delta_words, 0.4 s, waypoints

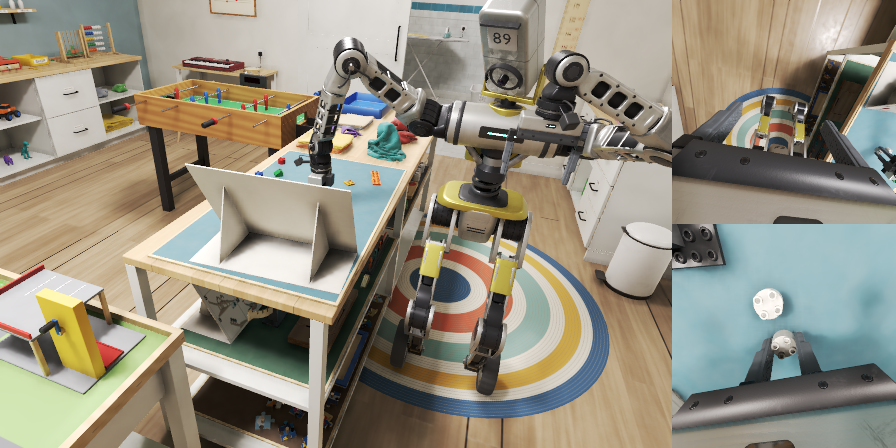R -25 639 1248, 0 100 0, 29 0 96, 30. L 435 321 813, 0 100 0, -94 0 34, 110. Base. Camera 667, 2 50 87, 100 -5 0

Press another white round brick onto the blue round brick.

R left 38 up 69 near 1 cw 4 close 30 L right 0 B500500500
